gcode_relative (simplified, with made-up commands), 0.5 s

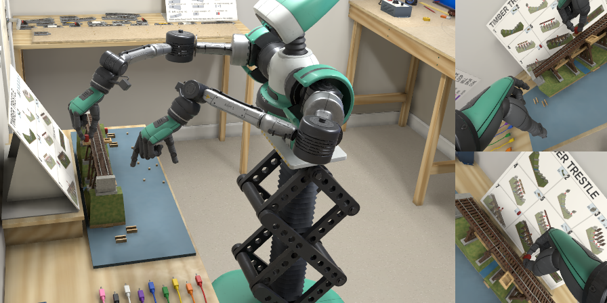R 660 1 181, -1 -1 -100, 94 34 -1, 3, tips 17 34 124, 16 58 126, 7 45 63, -10 43 56, -22 42 51. L 505 232 202, 0 0 -100, -100 0 0, 67, tips 16 9 124, 15 -103 124, 6 -43 74, -10 -40 66, -22 -39 60. Base. Camera 777 1657 981, -28 -84 -46, -96 29 6

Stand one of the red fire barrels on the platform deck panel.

T1 G91 G1 X0.0 Y0.0 Z-2.6 A0.0 B0.0 C0.0 S0.4
T1 M100 (thumb) -0.5 -3.0 0.6
T1 M100 (index) -0.7 2.9 0.9
T2 G91 G1 X0.0 Y0.0 Z0.0 A0.0 B0.0 C0.0 S67.0
